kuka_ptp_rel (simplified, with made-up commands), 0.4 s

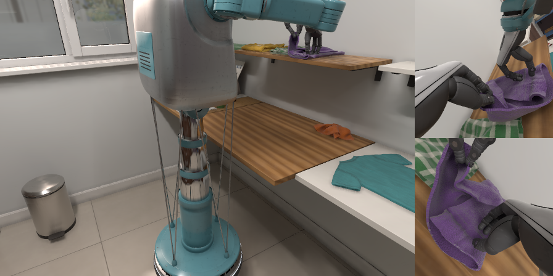R joints 81 24 -75 85 52 -76 52, 576 -85 1180, -2 0 -100, 99 14 -2, 20, tips 16 29 124, 21 65 125, 4 64 125. L joints 85 30 -76 81 84 -41 -1, 601 35 1258, 24 -29 -93, -59 71 -37, 0, tips 17 -38 125, 22 -52 126, 3 -48 125. Torso joints 482. Base. Camera -444 -931 1328, 44 80 -41, 87 -49 -2

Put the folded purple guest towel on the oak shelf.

R: PTP_REL {A1 1.07, A2 1.03, A3 -1.52, A4 0.43, A5 1.18, A6 0.98, A7 0.33}
R: GRIP(21.4)
L: PTP_REL {A1 0.15, A2 -0.48, A3 -0.13, A4 -0.09, A5 -0.72, A6 0.04, A7 0.92}
